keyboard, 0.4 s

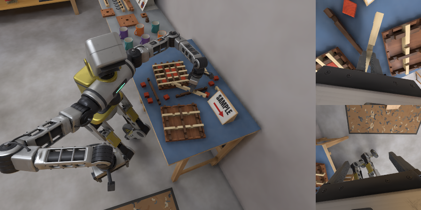R -160 793 194, 0 100 0, -86 0 -51, 110. L 248 895 733, -5 100 -9, -43 -10 -90, 13. Base. Camera 983, 3 83 56, 100 -3 0

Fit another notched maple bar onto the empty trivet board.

L> a24 f2 s95 k2 q16 x13
